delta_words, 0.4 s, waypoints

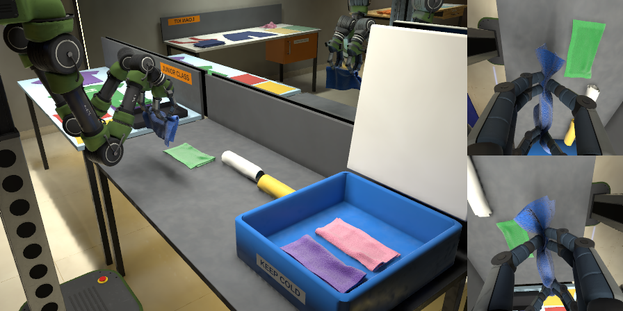R -292 564 1588, 0 100 0, -82 -1 -58, 1, tips 0 -11 144, 12 7 146, -12 8 146. L -370 566 1695, 0 100 0, 82 0 58, 2, tips 0 10 145, 12 -10 147, -12 -10 147. Base. Camera 1644, -2 42 91, 100 4 0

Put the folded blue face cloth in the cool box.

R right 3 up 8 near 6 tipaway 0 close 1t500523488i500482491m500482492 L right 3 up 9 near 6 tipaway 0 close 2t500475485i500520490m500520490 B500500500
